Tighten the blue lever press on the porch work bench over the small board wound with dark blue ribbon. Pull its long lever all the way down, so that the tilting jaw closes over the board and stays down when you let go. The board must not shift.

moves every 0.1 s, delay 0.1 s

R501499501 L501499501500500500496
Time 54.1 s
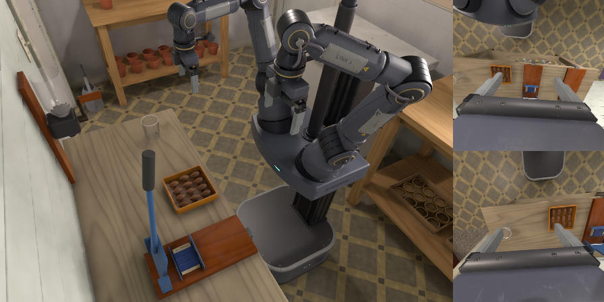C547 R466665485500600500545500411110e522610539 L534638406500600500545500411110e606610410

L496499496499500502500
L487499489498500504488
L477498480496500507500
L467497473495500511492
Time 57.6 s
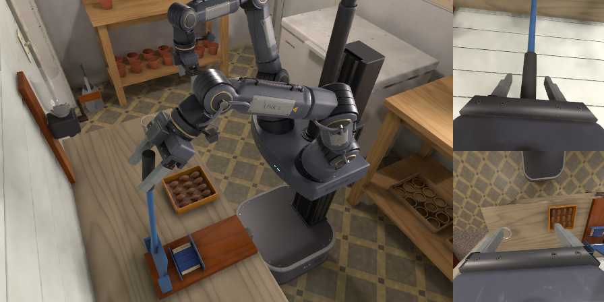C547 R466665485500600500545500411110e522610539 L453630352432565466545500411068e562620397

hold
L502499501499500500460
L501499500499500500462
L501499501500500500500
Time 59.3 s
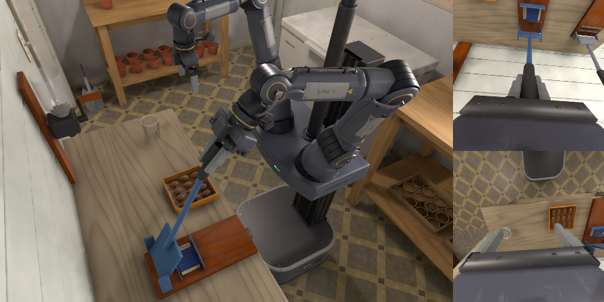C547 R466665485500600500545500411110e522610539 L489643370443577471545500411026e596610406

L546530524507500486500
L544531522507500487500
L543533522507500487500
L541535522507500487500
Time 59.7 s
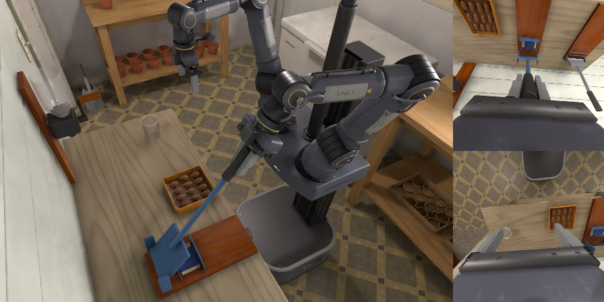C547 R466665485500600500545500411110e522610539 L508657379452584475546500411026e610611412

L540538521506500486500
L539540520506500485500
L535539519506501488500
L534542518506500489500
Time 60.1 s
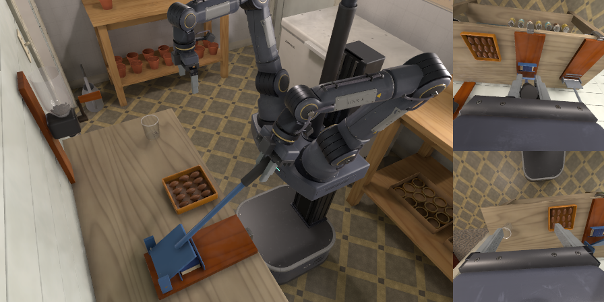C547 R466665485500600500545500411110e522610539 L523674387464592482545500411026e619612416

L532543517505500489500
L529544515505500489500
L527545515505500490500
L524546513504500490500
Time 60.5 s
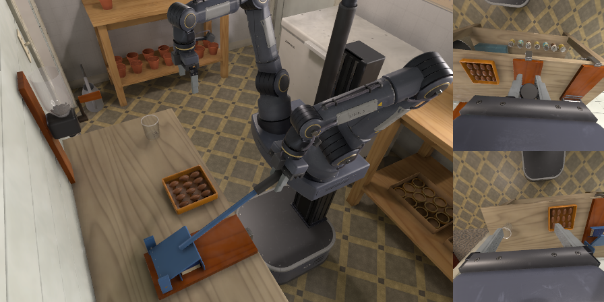C547 R466665485500600500545500411110e522610539 L536694394476596488545500411026e622613419

L523548512505500490500
L521550511505500490500
L517549510504500491500
L513544508504500492500
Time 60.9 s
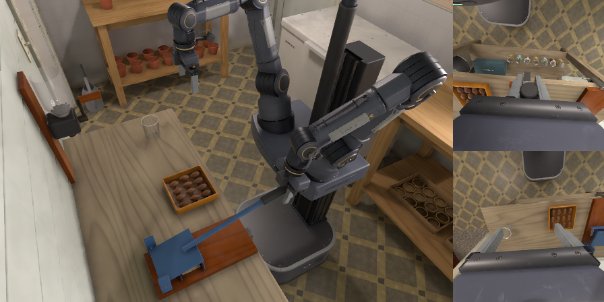C547 R466665485500600500545500411110e522610539 L545715398487599494545500411026e615611416

L510539506504500492500
L507532505503500493500
L505526504502500495500
L503519503502500496500
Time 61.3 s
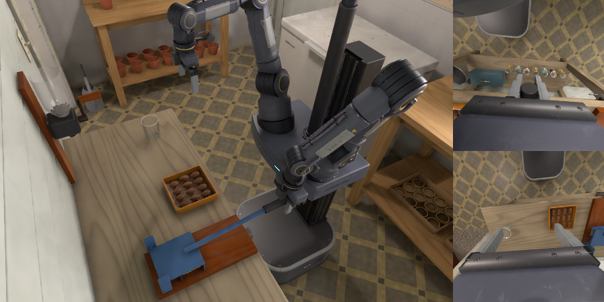C547 R466665485500600500545500411110e522610539 L549732400496600498545500411026e600611406

L502514502
L501511502501500498500
L500508501
L501501501500500500500
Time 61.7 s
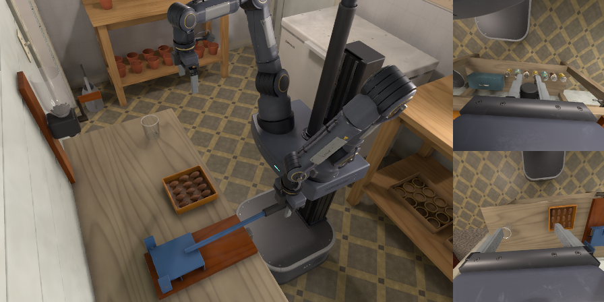C547 R466665485500600500545500411110e522610539 L549737400499600500545501411026e593612402

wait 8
L501499501500500500534
hold
hold
hold
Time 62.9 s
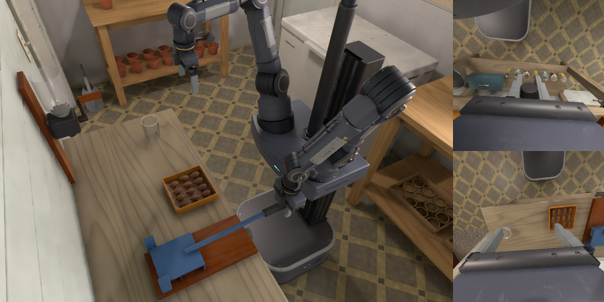C547 R466665485500600500545500411110e522610539 L549737400498600500545501411026e592612402

hold
hold
L499499499500500500540
L500491500500500500540
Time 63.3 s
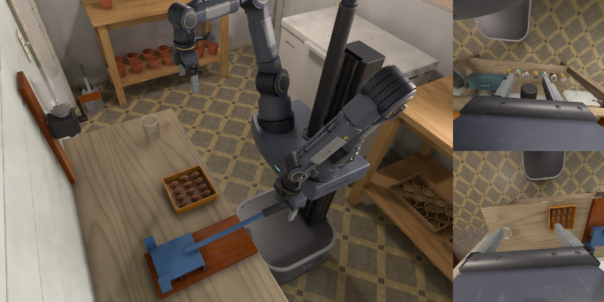C547 R466665485500600500545500411110e522610539 L550737401499600500545501411060e592612402

L500480500499500501536
L501467500
L501456500500500500500
L500451500
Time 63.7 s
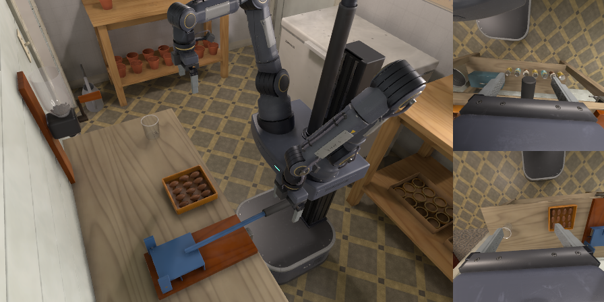C547 R466665485500600500545500411110e522610539 L549729400498600499545500411100e601610407

L500453501
L501460501
L501470500
L501483500
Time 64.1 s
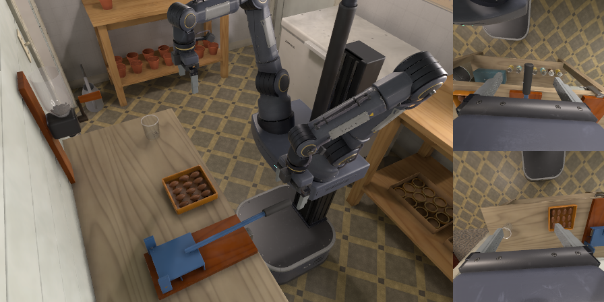C547 R466665485500600500545500411110e522610539 L550709400498600499545500411110e617611416

hold
L501499500
hold
hold
hold
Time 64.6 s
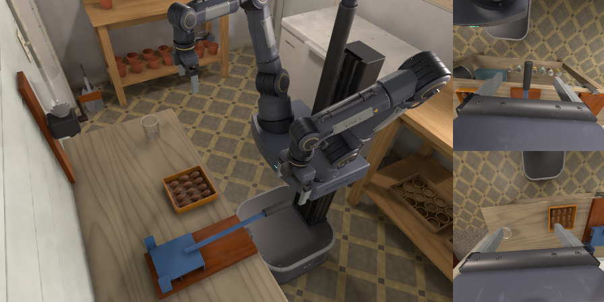C547 R466665485500600500545500411110e522610539 L550704400498600500545500411110e619612418

hold
L500500500
hold
hold
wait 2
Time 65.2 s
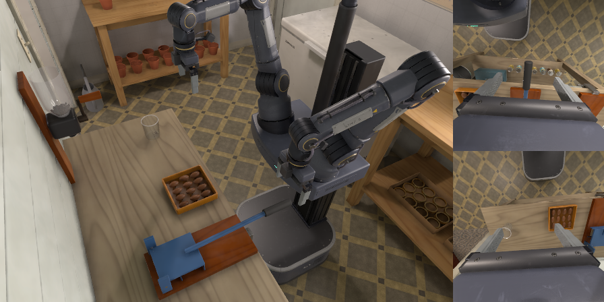C547 R466665485500600500545500411110e522610539 L549704400498600500545500411110e619612417

hold
hold
hold
hold
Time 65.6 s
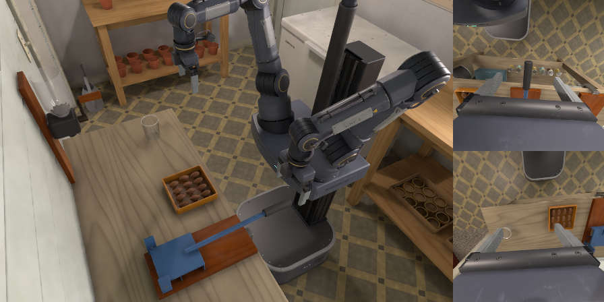C547 R466665485500600500545500411110e522610539 L549704400498600500545500411110e619612417

hold
hold
hold
hold
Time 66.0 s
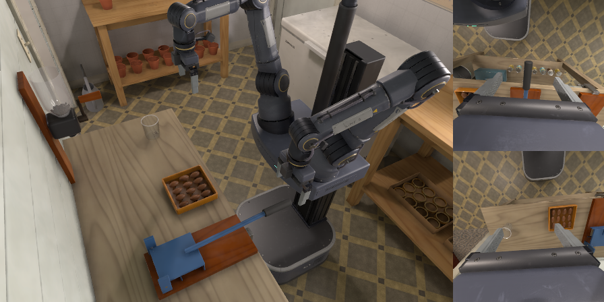C547 R466665485500600500545500411110e522610539 L549704400498600500545500411110e619612417

done
